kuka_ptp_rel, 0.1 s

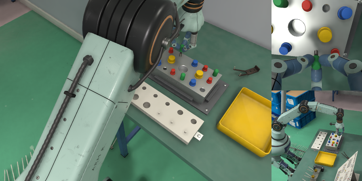R joints -12 37 58 -2 74 -55, 599 124 97, 0 1 -100, 39 92 1, 9, tips 0 -13 146, 11 6 146, -11 6 146. Torso joints 149. Base. Camera 95 -108 591, 42 39 -82, 65 -76 -2

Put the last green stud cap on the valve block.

GRIP(0.0)
